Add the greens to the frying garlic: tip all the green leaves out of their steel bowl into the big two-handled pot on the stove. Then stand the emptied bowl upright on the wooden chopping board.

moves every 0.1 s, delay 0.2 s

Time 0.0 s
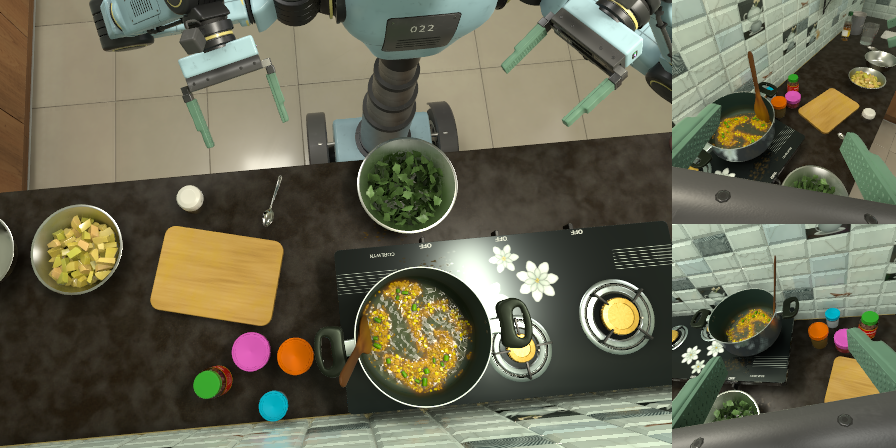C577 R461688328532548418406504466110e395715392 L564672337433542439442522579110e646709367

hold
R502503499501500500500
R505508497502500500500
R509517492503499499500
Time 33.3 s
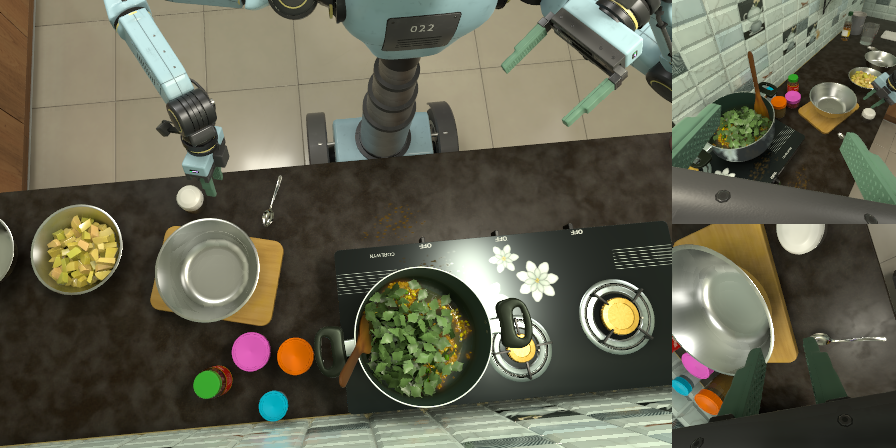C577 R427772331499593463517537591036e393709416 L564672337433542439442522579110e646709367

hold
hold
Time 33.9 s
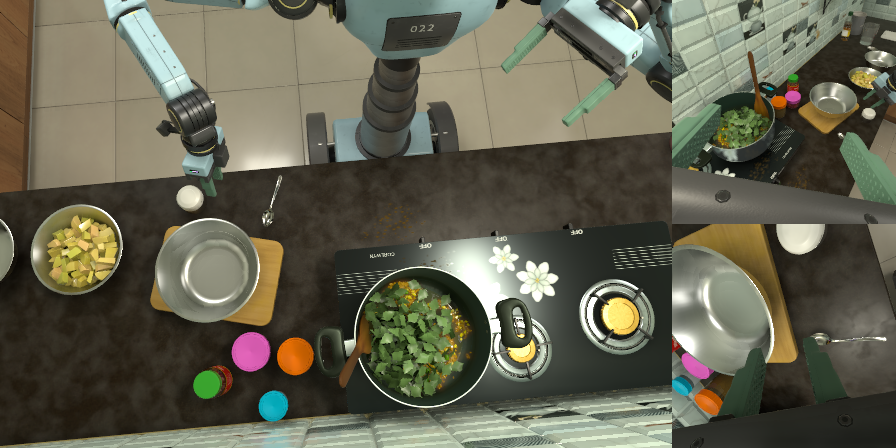C577 R427772331499593463517537591036e393709416 L564672337433542439442522579110e646709367

hold
hold
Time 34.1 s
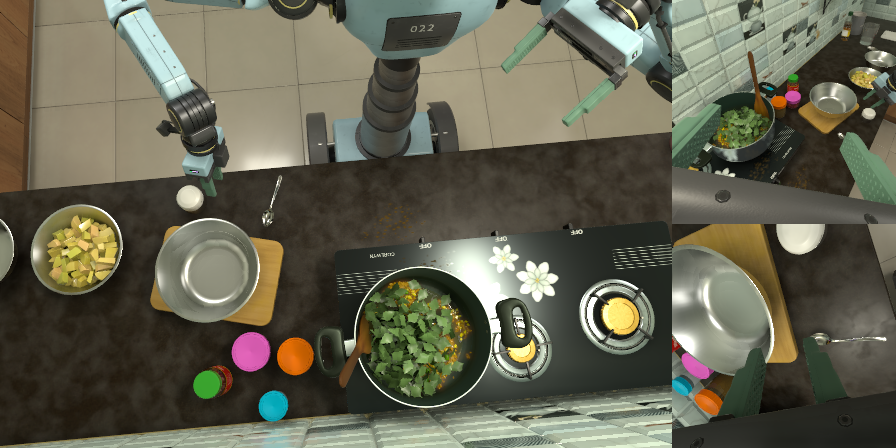C577 R427772331499593463517537591036e393709416 L564672337433542439442522579110e646709367

hold
hold
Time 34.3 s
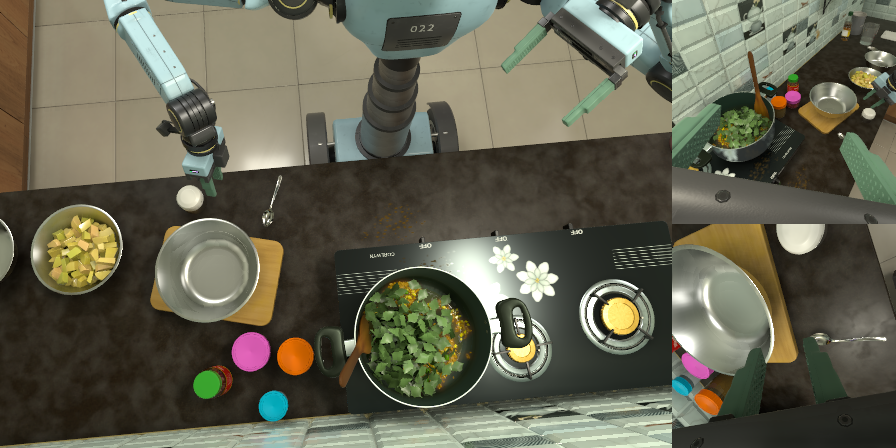C577 R427772331499593463517537591036e393709416 L564672337433542439442522579110e646709367

hold
hold
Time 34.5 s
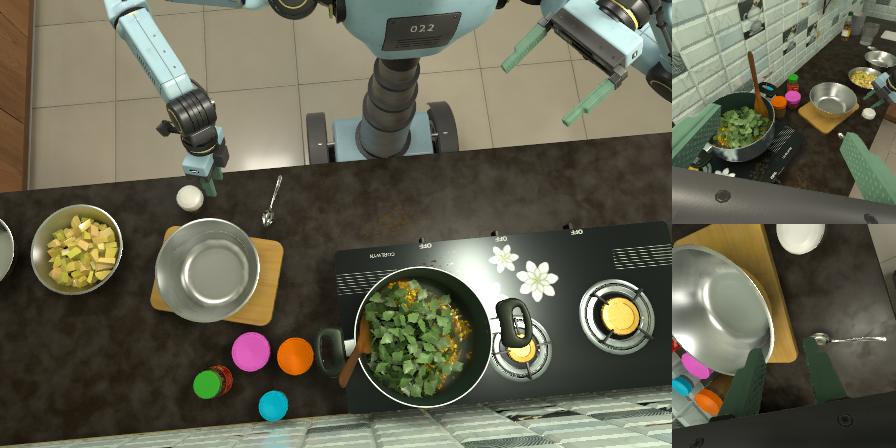C577 R427772331499593463517537591036e393709416 L564672337433542439442522579110e646709367

hold
hold
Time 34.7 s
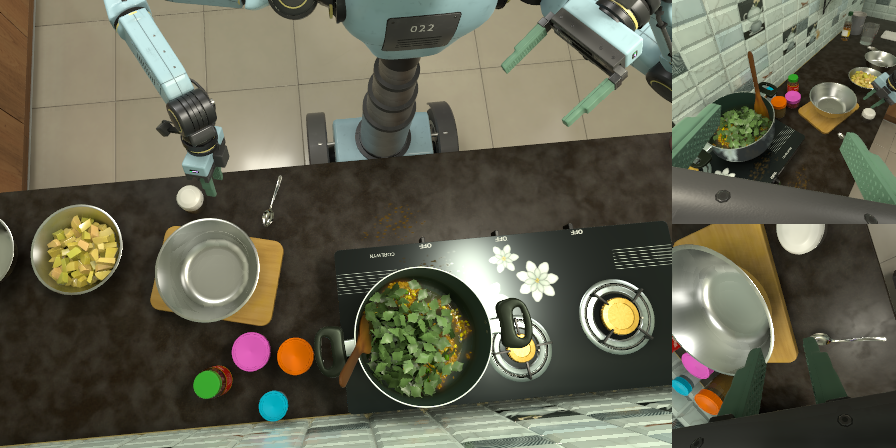C577 R427772331499593463517537591036e393709416 L564672337433542439442522579110e646709367

hold
hold
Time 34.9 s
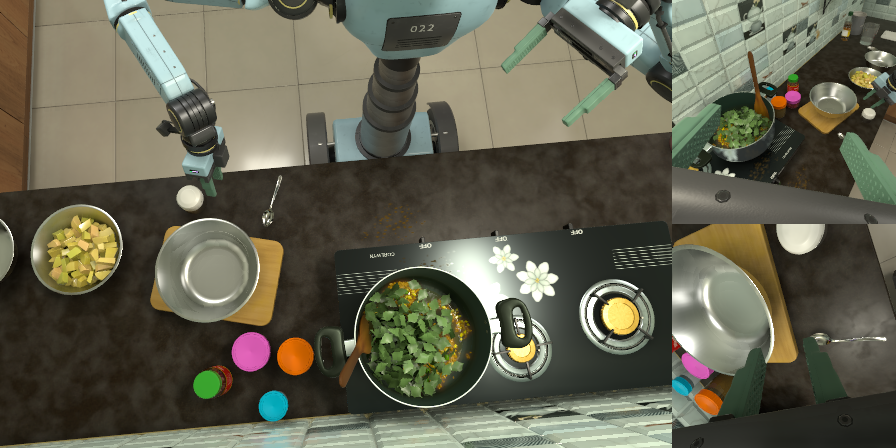C577 R427772331499593463517537591036e393709416 L564672337433542439442522579110e646709367

hold
hold
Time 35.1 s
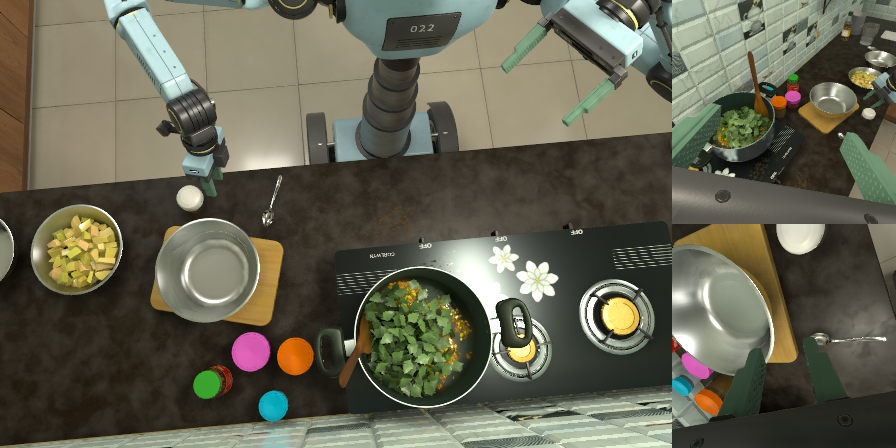C577 R427772331499593463517537591036e393709416 L564672337433542439442522579110e646709367

hold
hold
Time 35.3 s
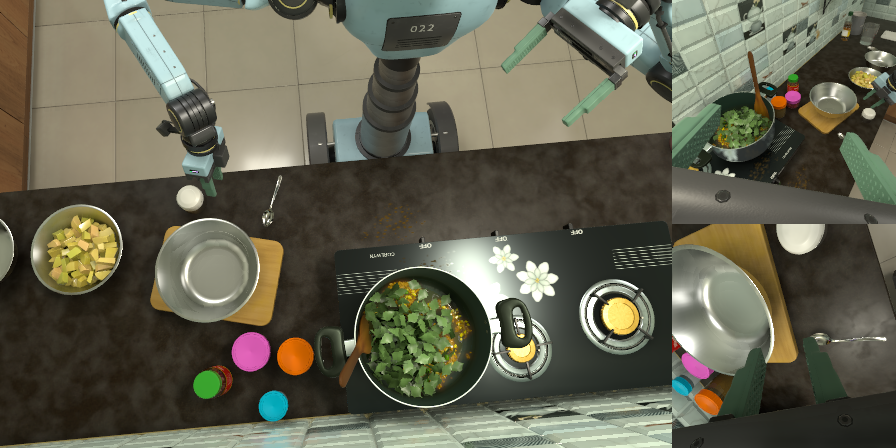C577 R427772331499593463517537591036e393709416 L564672337433542439442522579110e646709367

hold
hold
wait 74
done
